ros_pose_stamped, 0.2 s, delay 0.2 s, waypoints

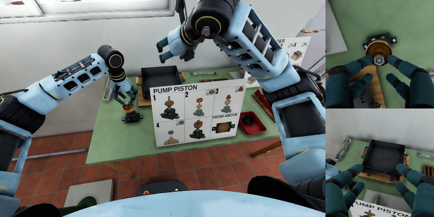R 522 -82 1170, 69 19 -70, 26 -97 0, 57, tips 19 -37 131, 19 37 131, -19 37 131, -19 -37 131. L 520 130 947, 0 0 -100, 18 98 0, 24, tips 19 20 131, 19 -20 131, -19 -20 131, -19 20 131. Base. Camera 126 -8 1377, 60 -6 -80, -10 -99 0
right_pose: {position: {x: 0.5219, y: -0.0818, z: 1.1697}, orientation: {x: -0.913, y: -0.120, z: -0.387, w: 0.053}}
right_gripper: {position: 0.0571}
right_thumb: {thumb_x: 0.0186, thumb_y: -0.0368, thumb_z: 0.1309}
right_index: {index_x: 0.0186, index_y: 0.0366, index_z: 0.1310}
right_middle: {middle_x: -0.0186, middle_y: 0.0370, middle_z: 0.1309}
right_ring: {ring_x: -0.0186, ring_y: -0.0369, ring_z: 0.1311}
left_pose: {position: {x: 0.5203, y: 0.1301, z: 0.9471}, orientation: {x: -0.093, y: -0.996, z: 0.002, w: 0.000}}
left_gripper: {position: 0.0243}
left_thumb: {thumb_x: 0.0189, thumb_y: 0.0203, thumb_z: 0.1312}
left_index: {index_x: 0.0186, index_y: -0.0203, index_z: 0.1307}
left_middle: {middle_x: -0.0186, middle_y: -0.0204, middle_z: 0.1308}
left_ring: {ring_x: -0.0186, ring_y: 0.0201, ring_z: 0.1310}
base: {forward: 0.0000, left: 0.0000, turn_left: 0.000}

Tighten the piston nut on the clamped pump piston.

right_pose: {position: {x: 0.5218, y: -0.0816, z: 1.1697}, orientation: {x: -0.913, y: -0.120, z: -0.387, w: 0.053}}
right_gripper: {position: 0.0569}
right_thumb: {thumb_x: 0.0186, thumb_y: -0.0368, thumb_z: 0.1308}
right_index: {index_x: 0.0186, index_y: 0.0367, index_z: 0.1309}
right_middle: {middle_x: -0.0186, middle_y: 0.0373, middle_z: 0.1309}
right_ring: {ring_x: -0.0186, ring_y: -0.0374, ring_z: 0.1314}
left_pose: {position: {x: 0.5142, y: 0.1484, z: 0.9468}, orientation: {x: 0.422, y: -0.906, z: 0.002, w: 0.000}}
left_gripper: {position: 0.0231}
left_thumb: {thumb_x: 0.0189, thumb_y: 0.0202, thumb_z: 0.1313}
left_middle: {middle_x: -0.0186, middle_y: -0.0196, middle_z: 0.1306}
left_ring: {ring_x: -0.0186, ring_y: 0.0201, ring_z: 0.1316}
base: {forward: 0.0001, left: 0.0002, turn_left: 0.000}
